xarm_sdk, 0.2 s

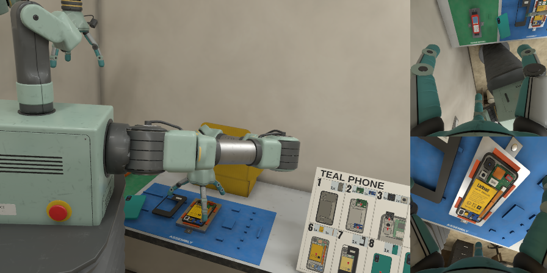R 374 -371 51, 0 1 -100, -40 -92 0, 142, tips 0 -108 128, 94 54 130, -95 55 129. L 466 46 495, 0 0 -100, 0 -100 0, 142, tips 0 82 147, 71 -41 147, -71 -41 147. Base. Camera -669 -278 666, 94 -9 -33, -7 -100 7
right.set_servo_cartesian([374.2, -370.9, 50.5, -179.7, 0.2, -23.7])
right.set_gripper_position(850)
right.move_thumb(0.0, -108.3, 128.3)
right.move_index(93.9, 54.0, 129.9)
right.move_middle(-94.8, 54.6, 129.2)
left.set_servo_cartesian([465.7, 46.1, 494.6, -179.9, 0.1, 0.0])
left.set_gripper_position(850)
left.move_thumb(0.0, 82.0, 146.6)
left.move_index(71.1, -41.0, 146.5)
left.move_middle(-71.1, -41.0, 146.5)
base.move(0.0, 0.0, 0.0)

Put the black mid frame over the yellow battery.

right.set_servo_cartesian([374.6, -369.6, 51.0, -179.7, 0.2, -23.7])
right.move_thumb(0.0, -104.8, 130.7)
right.move_index(89.9, 52.0, 132.9)
right.move_middle(-90.8, 52.6, 132.1)
left.set_servo_cartesian([465.7, 46.2, 494.5, -179.9, 0.1, 0.1])
base.move(0.0, 0.1, 0.0)
